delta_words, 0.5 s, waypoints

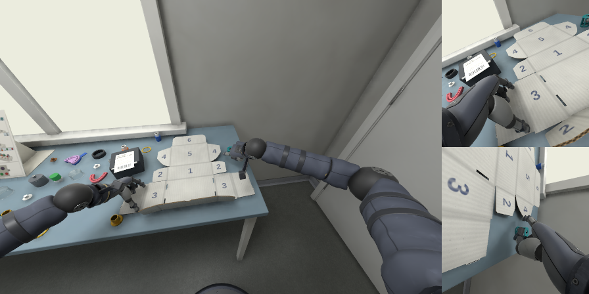R 103 509 510, 39 82 43, -83 11 55, 0, tips 30 83 87, 26 139 100, 5 41 64, -10 37 59, -21 38 55. L -323 529 320, 30 95 5, 15 0 -99, 61, tips 15 5 125, 15 -98 125, 6 -44 74, -10 -40 66, -21 -39 60. Base. Camera 551, 0 65 76, 100 0 0

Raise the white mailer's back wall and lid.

R down 1 tipaway 0t500500500i501504497m500500500r500500500l500500501 L left 1 down 32 ccw 1 close 12t501492501i501509501m500500497r500500497l500500498 B500500500
